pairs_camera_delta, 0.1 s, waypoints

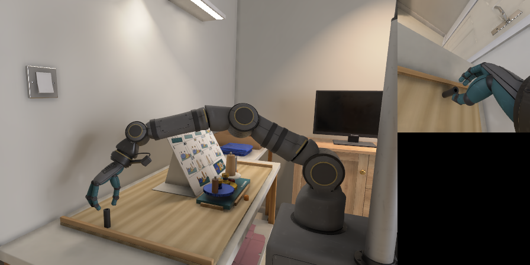R -261 200 731, -1 99 15, -81 8 -58, 31, tips 13 18 105, 20 61 105, 5 62 105. Base. Camera 391, 1 -99 -15

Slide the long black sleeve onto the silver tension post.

position x=+0 y=+22 z=+3 rotation rx=+0.0 ry=+0.0 rz=+0.0 thumb thumb_x=+0 thumb_y=+0 thumb_z=-1 index index_x=+0 index_y=+0 index_z=+0 middle middle_x=+0 middle_y=+0 middle_z=+0 | base forward=+0 left=+0 turn_left=+0.0
